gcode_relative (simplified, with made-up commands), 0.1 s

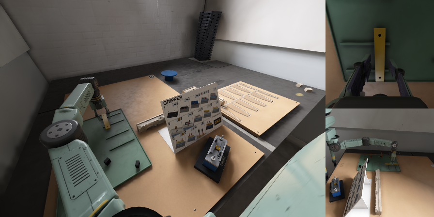R 919 9 59, 0 0 -100, -2 100 0, 46. Base. Camera 230 -45 576, 67 -41 -62, -52 -86 0

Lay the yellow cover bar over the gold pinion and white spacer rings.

G91 G1 X0.4 Y-0.1 Z-3.0
